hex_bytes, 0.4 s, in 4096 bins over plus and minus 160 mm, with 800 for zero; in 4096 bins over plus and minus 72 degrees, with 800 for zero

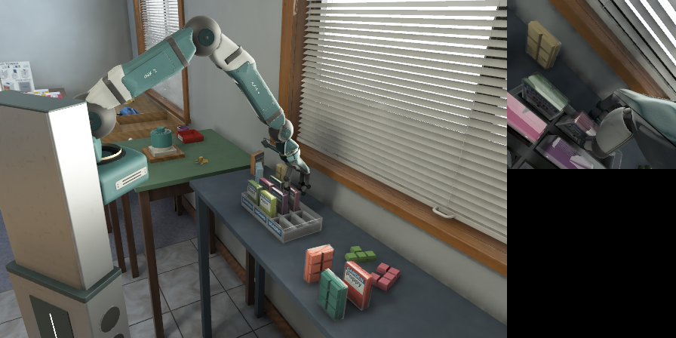R 142 556 1099, -18 97 -15, 87 23 44, 21, tips 16 28 124, 21 63 125, 4 64 124. Base. Camera 643, 1 39 92, 100 -2 0

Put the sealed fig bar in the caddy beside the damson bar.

801807805800800800ADB7FC76D81381188C8127FE86080E800800800
